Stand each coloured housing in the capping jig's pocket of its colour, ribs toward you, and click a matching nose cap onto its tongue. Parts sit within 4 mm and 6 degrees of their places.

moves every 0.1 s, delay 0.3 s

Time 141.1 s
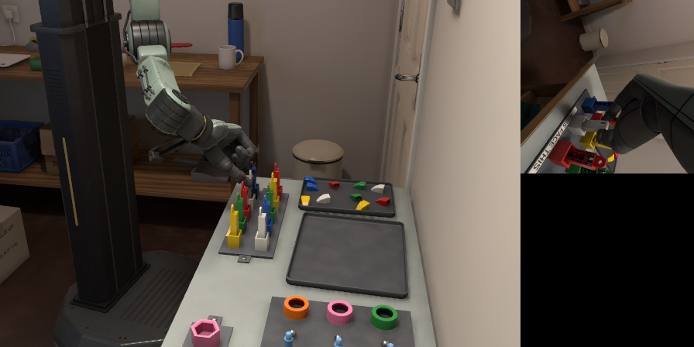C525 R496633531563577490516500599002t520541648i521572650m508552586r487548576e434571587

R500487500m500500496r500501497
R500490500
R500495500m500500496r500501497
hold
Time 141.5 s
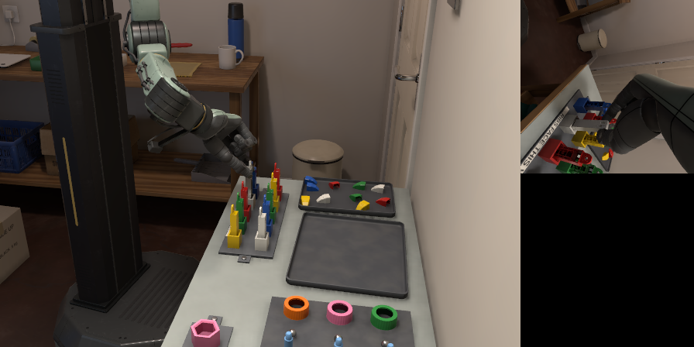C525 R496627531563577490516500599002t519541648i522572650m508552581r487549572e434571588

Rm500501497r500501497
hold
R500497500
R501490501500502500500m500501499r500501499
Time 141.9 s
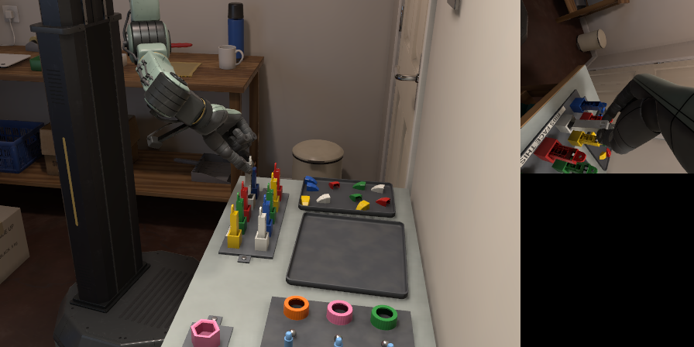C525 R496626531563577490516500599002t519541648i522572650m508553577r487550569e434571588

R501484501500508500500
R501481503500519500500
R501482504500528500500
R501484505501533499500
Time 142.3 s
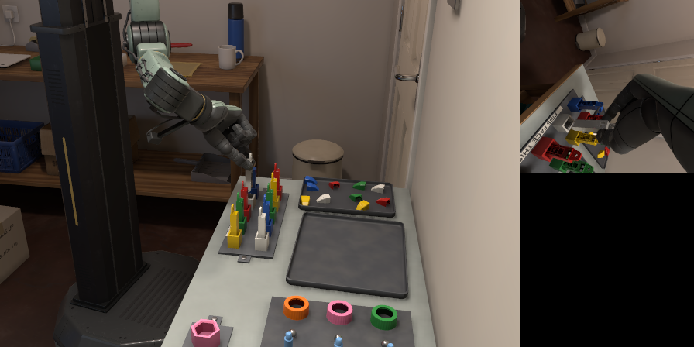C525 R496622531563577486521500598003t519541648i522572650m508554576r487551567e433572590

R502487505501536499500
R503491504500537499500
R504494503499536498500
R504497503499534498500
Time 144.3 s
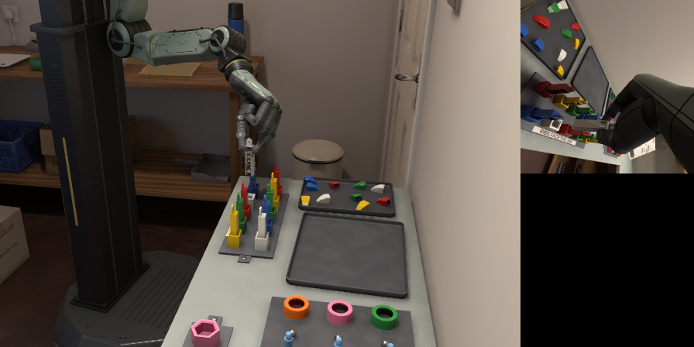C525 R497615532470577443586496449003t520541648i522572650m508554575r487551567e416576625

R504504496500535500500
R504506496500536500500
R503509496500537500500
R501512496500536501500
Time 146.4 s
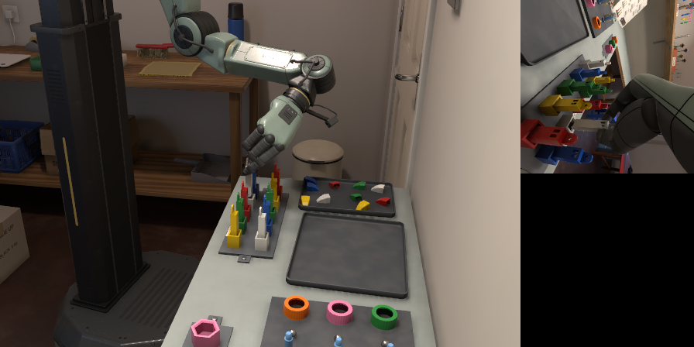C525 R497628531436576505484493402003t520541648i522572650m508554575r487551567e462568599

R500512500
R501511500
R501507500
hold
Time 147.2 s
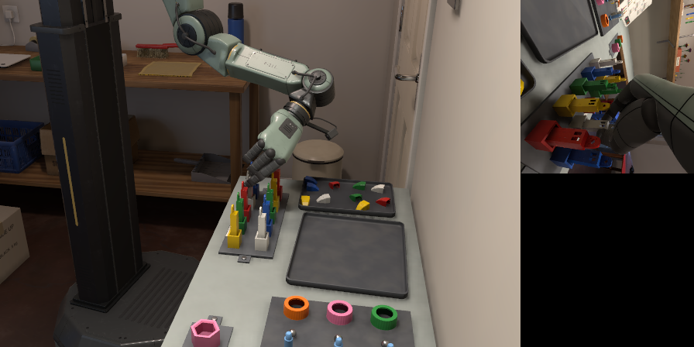C525 R498635531435576505484494402003t520541648i522572650m508554575r487551567e464567598

R500500500500500499500t502508498i501492498
R500500500500500498500t501500500i500499500
Rt500499500i500501500
hold
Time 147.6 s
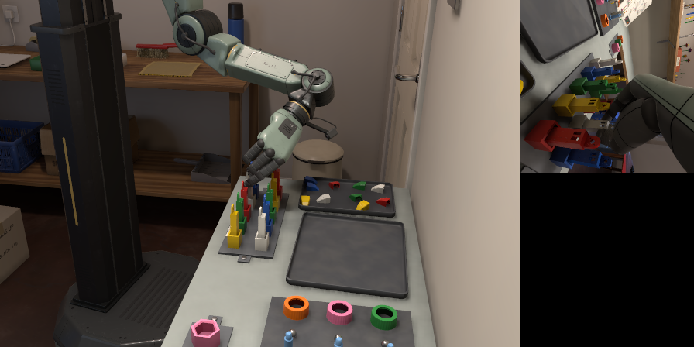C525 R498635531436576505484494401003t520541648i522572650m508554575r487551567e463567598

R500500500t500499500i500501500
hold
R500498500t500496500i499503500
R500496500t500497500
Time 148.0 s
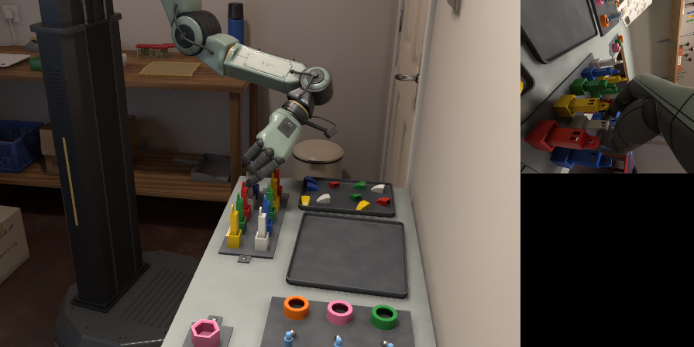C525 R498635531437577505484494401006t520539648i522574650m508554575r487551567e462567598

R503492500500500501500t500497500m500500502r500499502
R507487500500500500500t500498500i500502500m500499506r500499506
R514478503499500494500m500496507r500498509
R521472508498501486500t500498501i500501500m500500506r500498508
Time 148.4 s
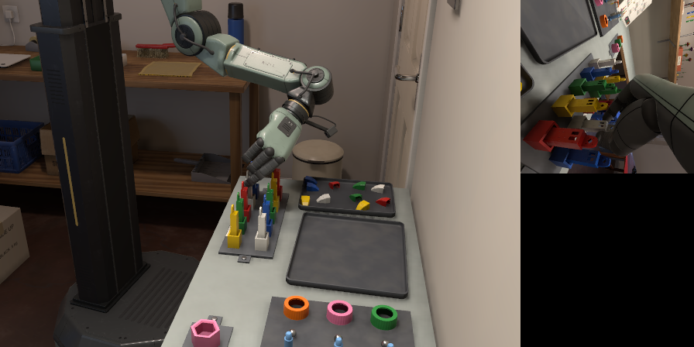C525 R498633531437577506484494402010t520536648i521577650m508554575r487551567e463567598

R531475515496502477500m500500503r500499506
R538484520495503471500m500500503
R542497523495502470500m500500503r500500502
R544509523495502471500
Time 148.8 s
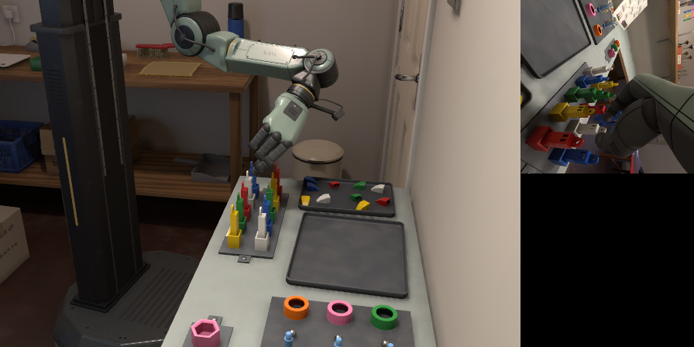C525 R506624533449586504482494402012t519534649i521579650m508552583r487549577e460569602

R545515523495502472500m499500503
R545516524495501472500m499500503
R544518524495501471500
R542520523495501472500m500501502
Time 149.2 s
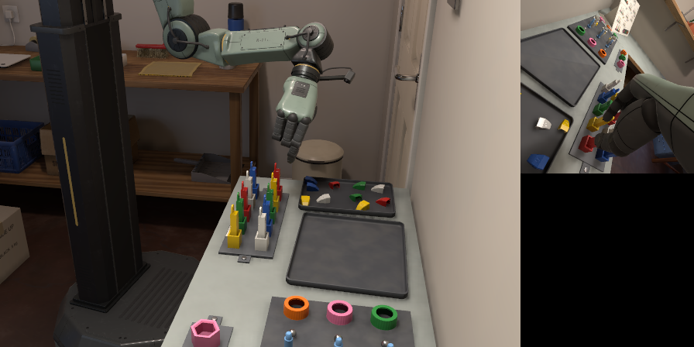C525 R527624543492600497477496403013t519533649i521579650m508552586r487549579e454572608

R537523520496500476500
R531524515496500480500m500500501
R520522510498500486500
R511517506499500492500
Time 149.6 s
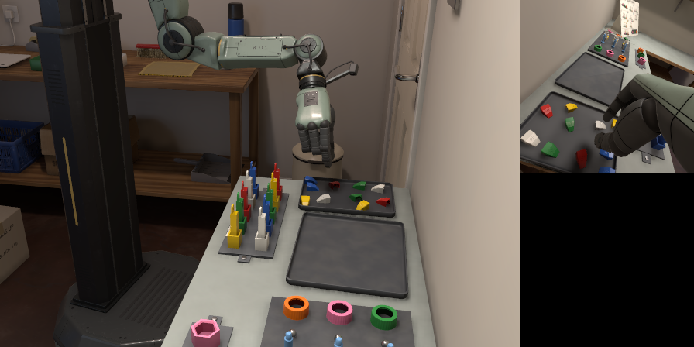C525 R548632553532594490474499403013t519533649i521579650m508552589r487549579e451573612

R504509502
hold
R500500500
hold
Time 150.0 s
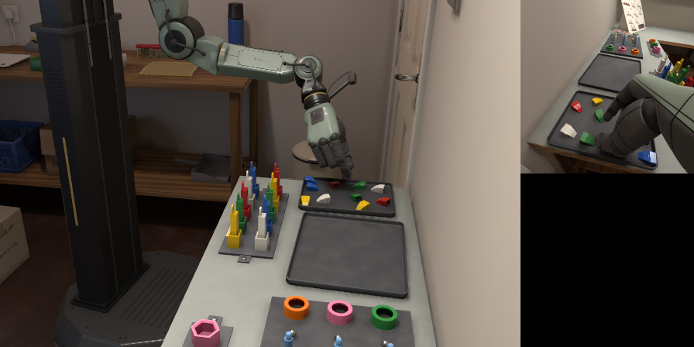C525 R556640557548587487474500404013t519533649i521579650m508552590r487549579e451573613

R501501500
R506503498
R511506497
R514509497500501500500
R514510497
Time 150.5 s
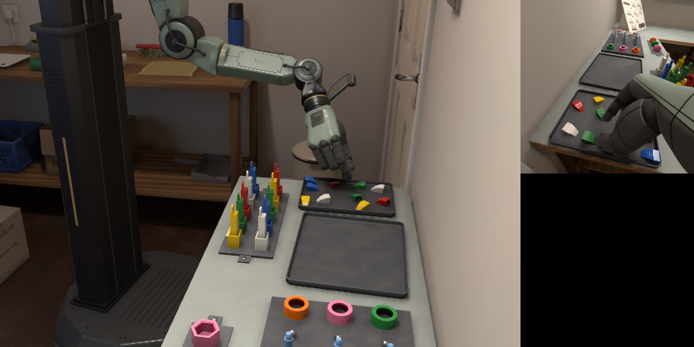C525 R557640557548587487474500404013t519533649i521579650m508552590r487549579e453573613

R510510498500501500500
R505509498
R501505496
R498501494
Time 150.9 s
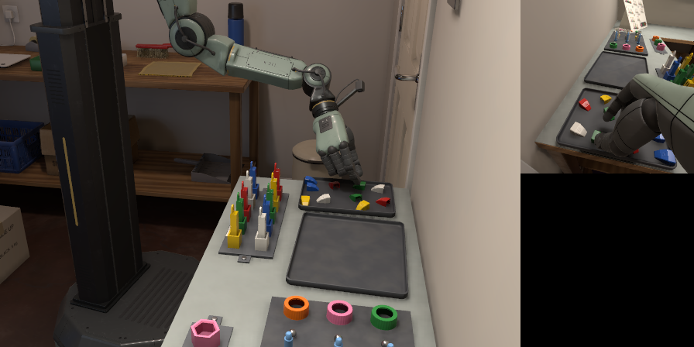C525 R563644556548586486473500404013t519533649i521579650m508552590r487549579e461570611

R497500493
R497500492t500500499
R497500492
R498500494
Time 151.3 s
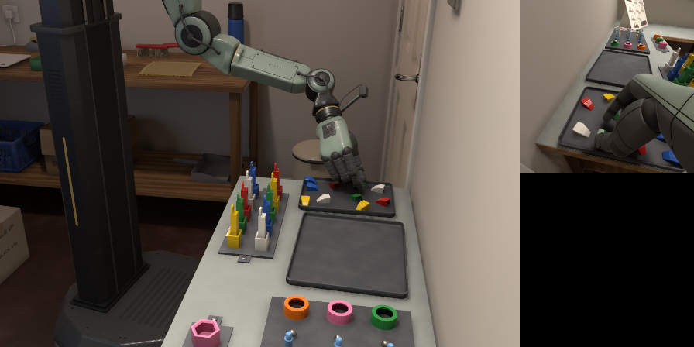C525 R563646554548586486472500404013t520533649i521579650m508552590r487549579e462569610

R499500497
hold
hold
R501499503
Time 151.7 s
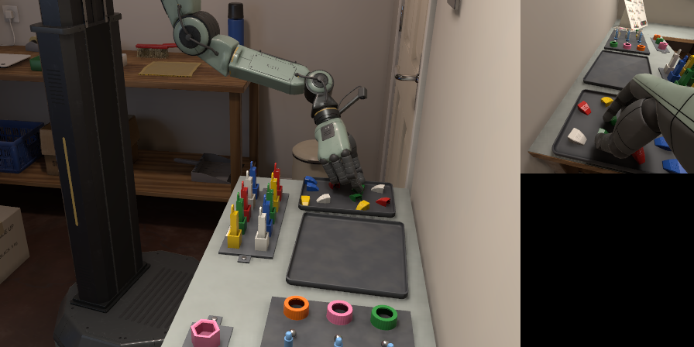C525 R562646551548586486472500404013t520533648i521579650m508552590r487549579e461569609

R503499505500501500500
R504499506
R503500506500501500500
R502503504
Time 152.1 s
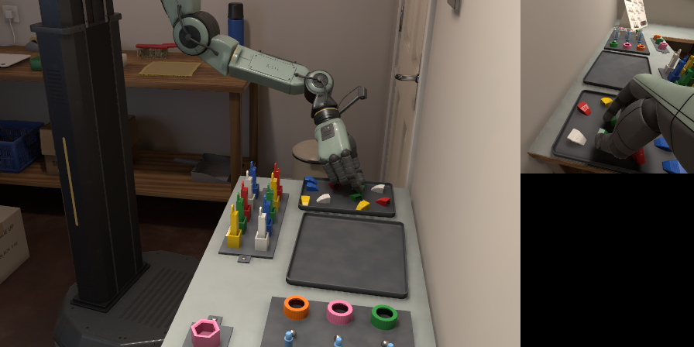C525 R563646551548586486472500404013t520533648i521579650m508552590r487549579e462569610

R501505501
R500505500
R500505500i500498500
R500503500t500504501i500495500
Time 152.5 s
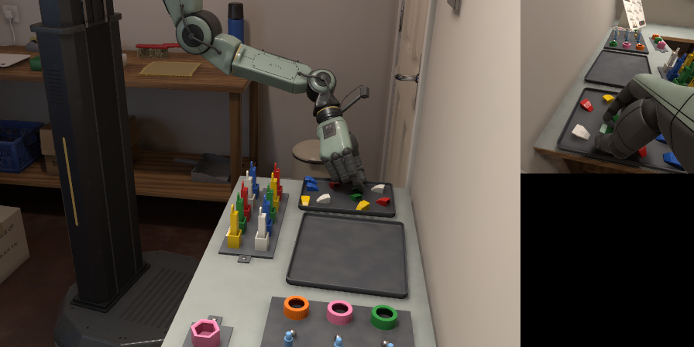C525 R564647553548586485471500404013t520533648i521579650m508552590r487549579e463569610

R500502500i500495500
Rt500504500i500495500
Rt500506500i501495500
Rt499503499i500498499
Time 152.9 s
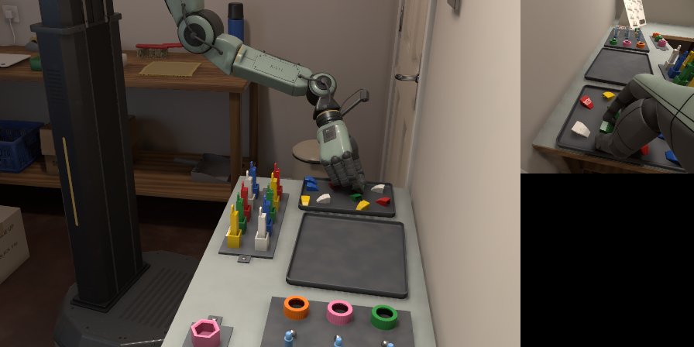C525 R564648553548586485471500404010t520535649i521576650m508552590r487549579e464568610

Rt500507498i501494498m500500498r500500499
R499500499t500510497i501491497m500500496r500500496
R498493499500500502500t500511497i501490497
R496485496501500504500t500507498i501493498m500500496r500500496
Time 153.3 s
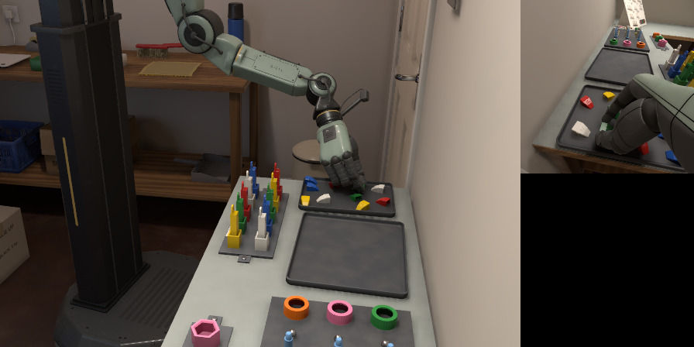C525 R564648553548586486471500404007t520537649i521573650m508552590r487549579e464568610

R486483488503499511500t501504499i501496499m500500496r500500497
R475484479506497518500m500500496r500500497
R467483473507497522500t501506499i501495499m500500496r500501497
R462481469507497523500i501494498m500500497
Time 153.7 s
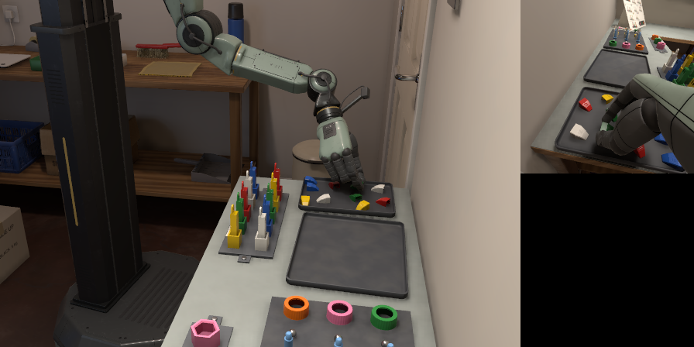C525 R562644552543589487471500404006t519538649i521573650m508553585r487549575e462569609

R460480467506497523500t501508498i501493498m500500497r500501498
R459479467505498523500t501509498i501491498m500501497r500501497
R458479468505498522500t501510497i501491497m500501497
R459479468505498522500i501490497r500501498
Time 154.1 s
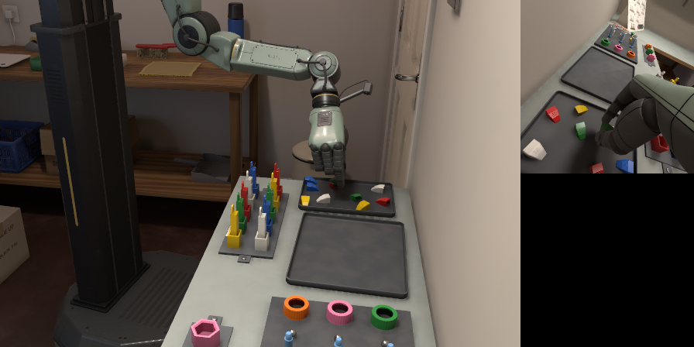C525 R545637540513599498475501403006t520538649i522573650m508553580r487550571e462568603

R459480467505498522500m500500498r500501498
R458481468504497522500
R458482468504497522500
R458486468504498522500
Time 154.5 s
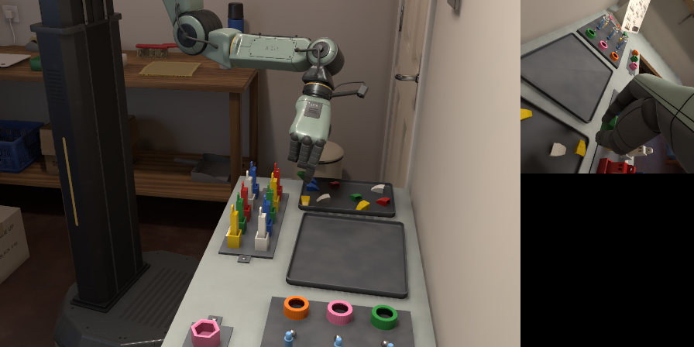C525 R525628526480598505479501402006t520538649i521573650m508554577r487551568e465565595

R460494469503498521500
R464502472503498519500
R474507480502498514500
R485509488500498509500
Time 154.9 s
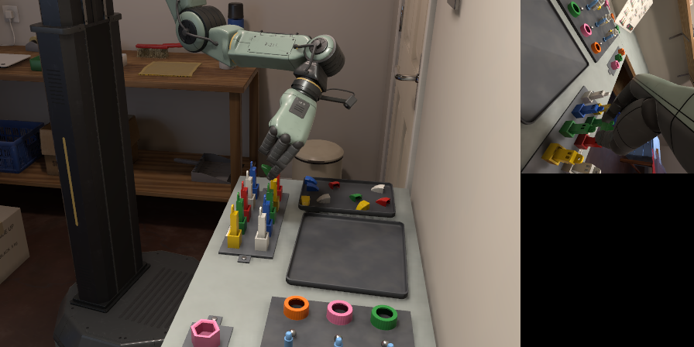C525 R505620512450586510482501402006t520538648i521573650m508554576r487551567e467562587

R493506495500499505500
Rt501508498i501492498
R500501500t501505499i501495499
Rt501504499i501496499m500500502r500500502
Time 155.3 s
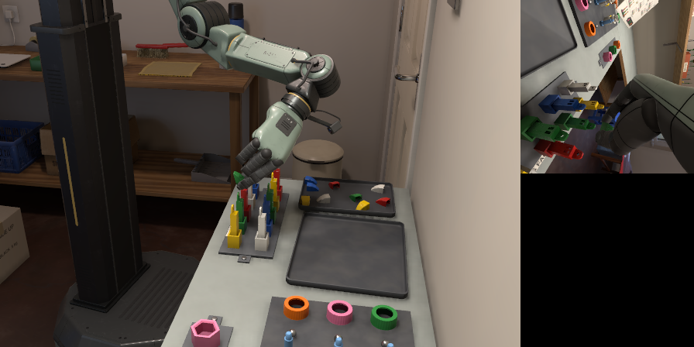C525 R495623504434574511484501401006t520538648i521573650m508554576r487551567e470559582

Rt501505499i501495498m500500503r500499503
R500500500498500500500t501508498i501491497m500500502r500500502
R500501500496500501500t501509498m500500499r500500499
R501504501496500501500
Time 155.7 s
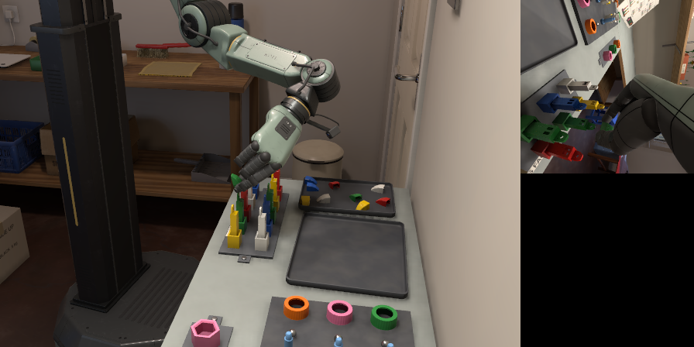C525 R494623504434574511484501401007t520538649i522573650m508554577r487551568e470558582

R501507501496500501500
R501510500497500501500r500501499
R501511500
R501511500
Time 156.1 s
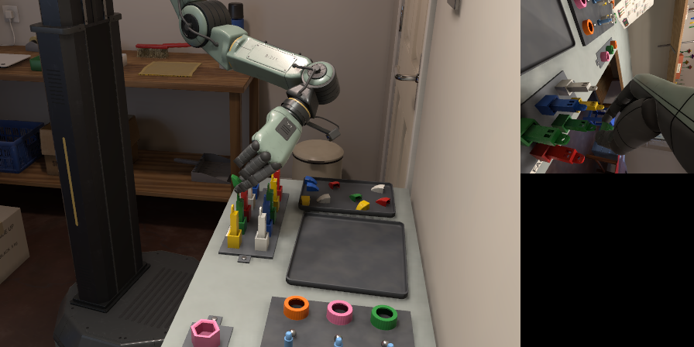C525 R494624504433574508484496401006t520538649i521573650m508554577r487551568e470559583

R501511500
R501510500
R501508500
hold
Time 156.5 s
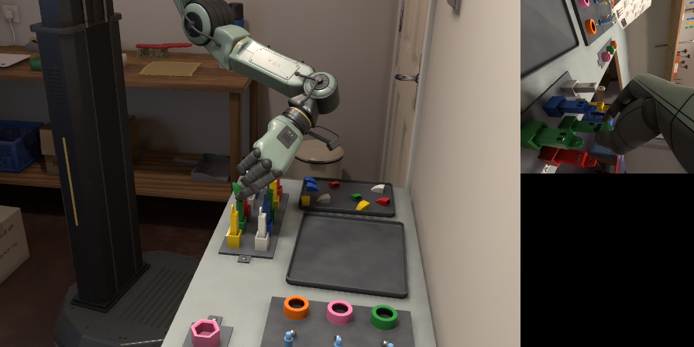C525 R495629504432573506484494401006t520538649i521573650m508554577r487552567e472557581

Rt501509497i501491497m500501499
Rt501509498i501491498
hold
R500499500
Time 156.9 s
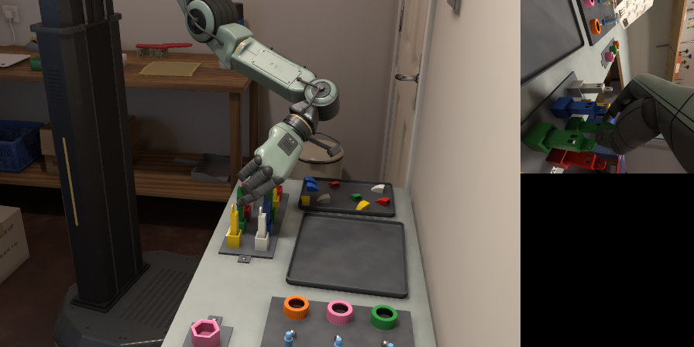C525 R495632504432573506484494401006t520538649i521573650m508554577r487552567e474556580

hold
Rt501507498i501492498
R500500500500500499500t500503499i500497499
R499500500500500498500t500499500i500501500
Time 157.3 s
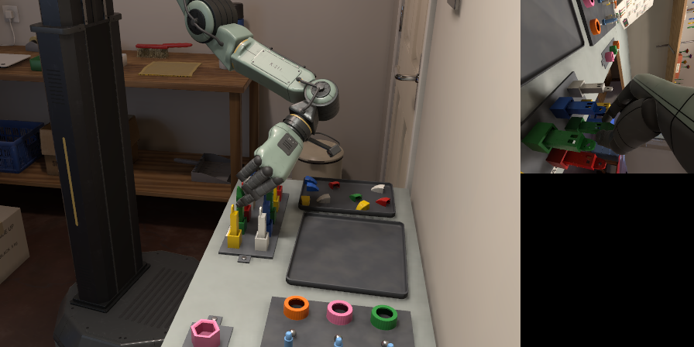C525 R495632504433574506484494401006t520538649i521573650m508554576r487552567e473556580

hold
Rt500499500i500501500
R500500500i500501500
Rt500498500i499502500
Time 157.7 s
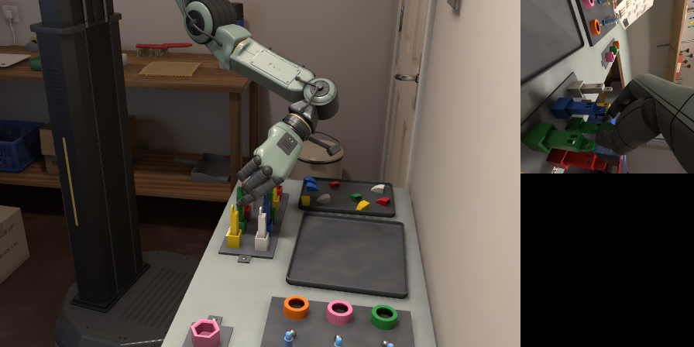C525 R495632504434575506484494401008t520537649i521574650m508554576r487552567e472557581

Rt500496500i499504500
R500499500t500497500m500499502r500499502
R503493500500500501500m500500502r500498506
R507486500m500500506r500499506
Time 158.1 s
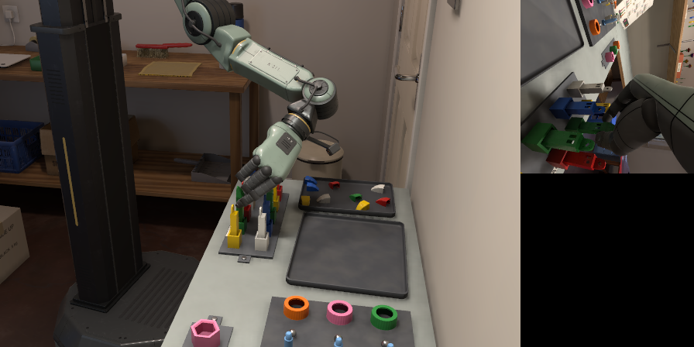C525 R495632504434575506484494401011t519535649i521576650m508554576r487552567e472557581

R509482502499499498500m500497507r500499507
R509481505499498494500m500499509r500499506
R509481508499498491500m500501505r500498505
R509481508499498491500m500502504
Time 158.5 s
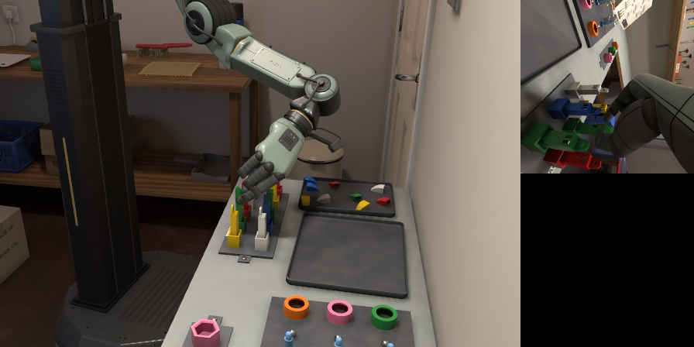C525 R497628504434575506484494401014t519533649i520579651m508554580r487550573e472557582

R512487512499497487500m500500503
R517496518498496481500r500500501
R519501521498495479500
R522508526499494476500m500500501
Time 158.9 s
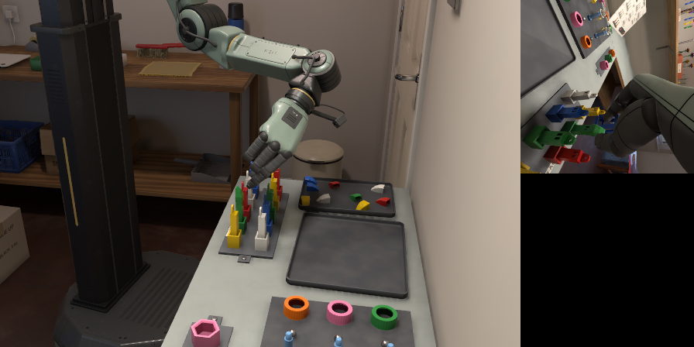C525 R502620507445583502487494401014t519533649i520579651m508553587r487548579e465564589

R527520532500492472500
R529529534500492469500
R529531533501492469500
R529530531503492470500
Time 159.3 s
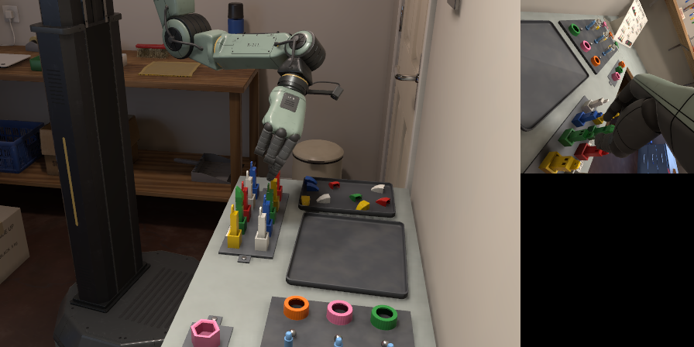C525 R513623517477597497494495400014t519533649i520579651m508553589r487548580e451572601

R528526529503492472500
R525522525503493475500
R517518518503495482500
R509513510502497490500
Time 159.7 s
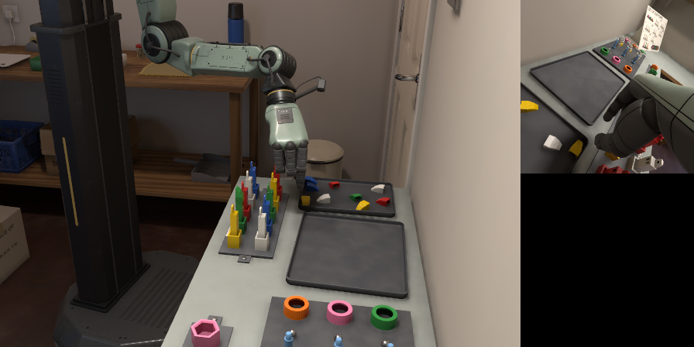C525 R528635532522598500506498400014t519533649i520579651m508553589r487548580e437576611

R504507503501499495500
R501503500
hold
hold
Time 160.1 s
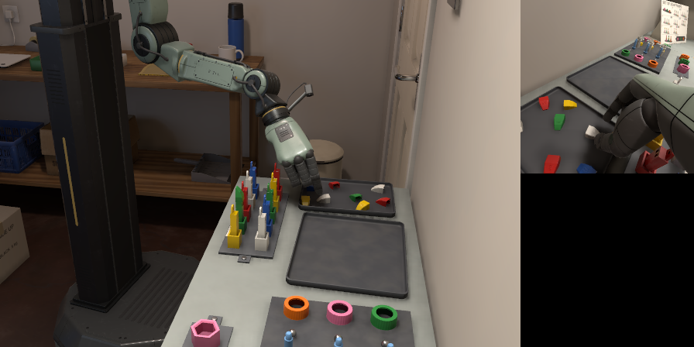C525 R536641539543590505512500401014t519533649i520579651m508553589r487548580e433576613

R505504501500499500500
R510508502
R512509501
R511510501500499500500
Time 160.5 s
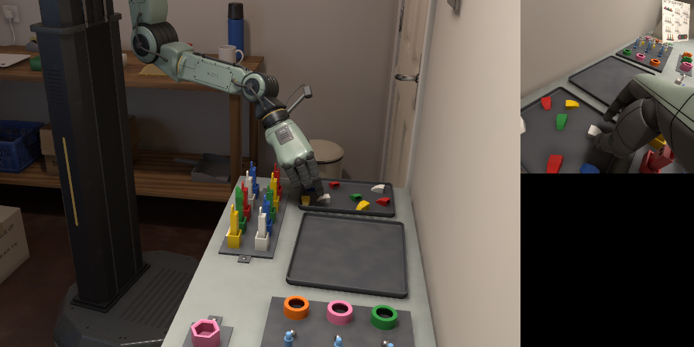C525 R536642539544590505512500401014t519533649i520579651m508553589r487548580e434576613

R506511501
R502509500t500502500i500496500
R500506500t500505500i501493500
Rt500505500i501493500
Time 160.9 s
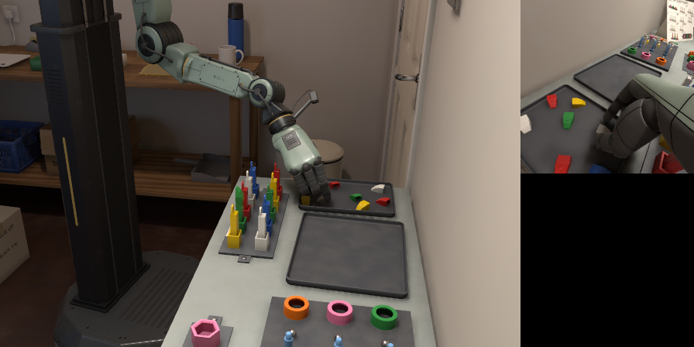C525 R541647540544590506514500401014t519533649i520579651m508553589r487548580e438575611

R500502500t500505500i501493500
Rt500502499i501497499
Rt500505498i501494497m500500499r500500499
Rt500509497i501490496m500499496r500500496
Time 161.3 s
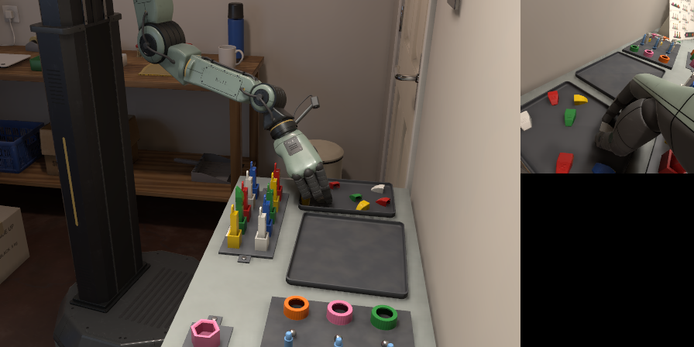C525 R541648540544590506514500401008t520536649i521573651m508553589r487548580e438575610

R500500500500500501500t500511497i501490497
R499494500m500500496r500500496
R498485500499501503500t500509498i501492498m500500496r500500497
R492477499499503510500t501505499i501495499m500500496r500500497
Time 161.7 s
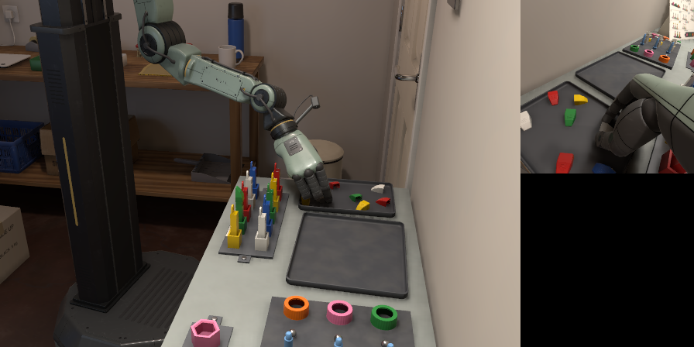C525 R541648540544590506514500401007t520536648i521571650m508552587r487548577e438575610

R487471497498504516500m500500496r500501497
R482470496498505520500t501506499i501494498m500500496r500501497
R477472495499506523500t501507499i501493498r500501497
R474473494499506525500t501509498i501491497m500501497r500501497
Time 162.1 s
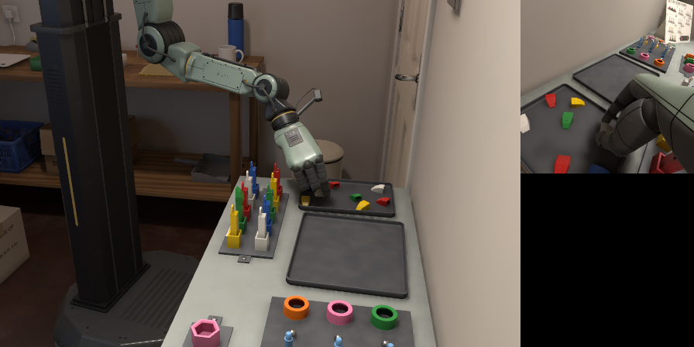C525 R538641539534594504511500401007t519537648i521572650m508552582r487549573e439575611

R469472492500507528500t501510497
R465471492501508530500t502511497i502490497m500501498r500501498
R463472491502508532500m500501498r500501498
R461475490503508533500i501490497
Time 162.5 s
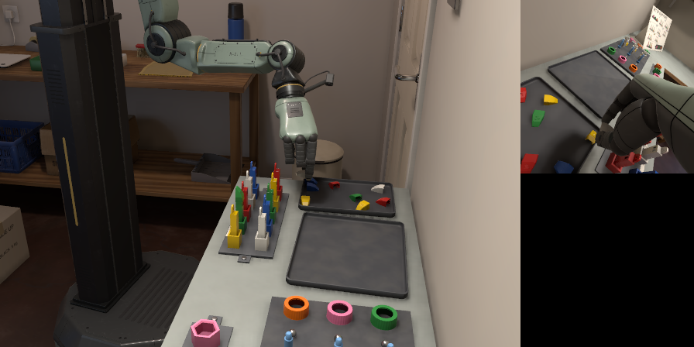C525 R526629536500600499502499400007t519537649i521572650m508553578r487550569e446574607

R464489490504508530500
R469507492504507526500
R478516494502504519500
R488515497501502510500
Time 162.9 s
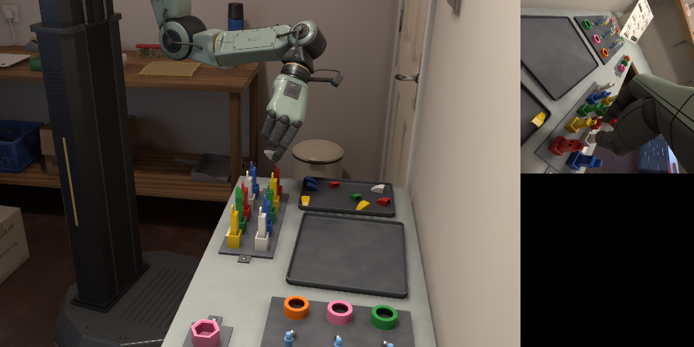C525 R507618532456590505489500401007t520537648i521572650m508554576r487551567e457570601

R495509499501501504500t501508498i501492498r500501500
R499503500t501505499i501495499
Rt501504499i501496499m500499502r500500502
Rm500499503r500499503
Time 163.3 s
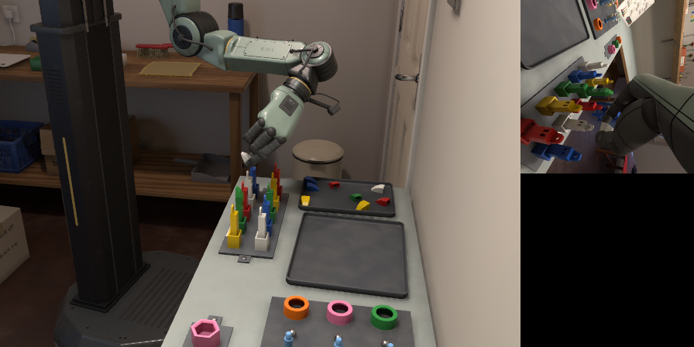C525 R498623530437577511483500401007t520537648i521572650m509554576r487551567e462567598

Rt501505499i501494498m500499504r500498503
R500500500499500500500t501508498i501491497m500500501r500499501
R500501500497500501500t501509498m500501499r500500499
R500502500496500501500m500501497r500501498
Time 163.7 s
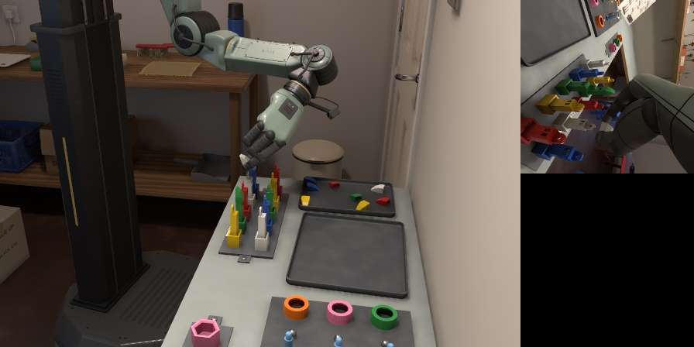C525 R498623530437577511483500401007t520537648i522572650m509553578r487551569e462567598

R500502500495500501500
R500505501r500501499
R501509500499501500500
R502510499
